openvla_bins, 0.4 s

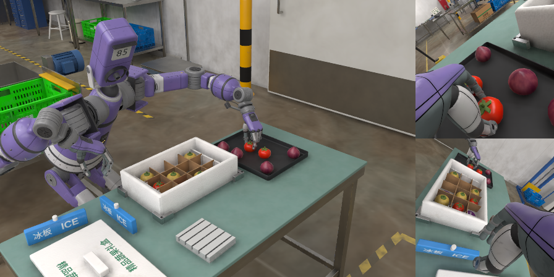R -349 101 1301, 4 89 46, 91 -22 35, 32, tips 15 23 124, 21 70 126, 4 70 126, -13 70 122. L 187 26 1836, -4 91 41, -49 -38 79, 25, tips 15 -19 124, 15 -74 125, 7 -44 71, -10 -40 62. Base. Camera 905, -4 -89 -46

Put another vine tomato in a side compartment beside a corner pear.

128 128 128 128 128 128 86 128 128 128 128 128 128 128 128 128 128 128 128 128 125 127 128 128 128 25 128 128 128 128 129 128 128 128 126 128 127 126 128 128 128
